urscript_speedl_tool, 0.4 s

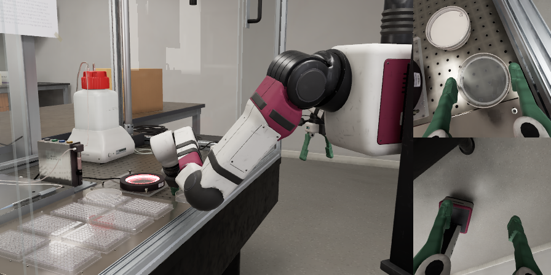R 398 318 1341, 0 100 0, 94 0 35, 100. L -47 374 1090, 30 79 54, 87 0 -48, 92. Camera 391, 0 19 98, 100 -1 0

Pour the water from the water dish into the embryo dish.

speedl(in_tool([0.000, 0.000, 0.000, 0.00, 0.00, 0.00]), a=5) # right
rq_move(0) # right
speedl(in_tool([0.000, 0.001, 0.001, 0.00, 0.00, 0.00]), a=5) # left
rq_move(46) # left
